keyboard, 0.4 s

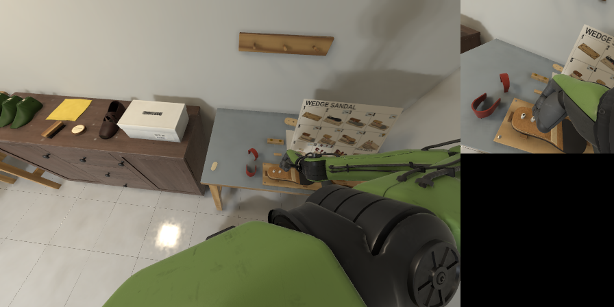R 233 621 321, -23 97 1, 22 5 97, 0, tips 24 47 81, 17 50 125, 6 43 79, -10 40 68. Base. Head -22 58. Camera 724, 0 85 53, 100 0 0

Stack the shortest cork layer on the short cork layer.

> d28 r17 w19 i4 e6 l8 thumb -1 -1 0 middle 0 0 -2 ring 0 0 -1
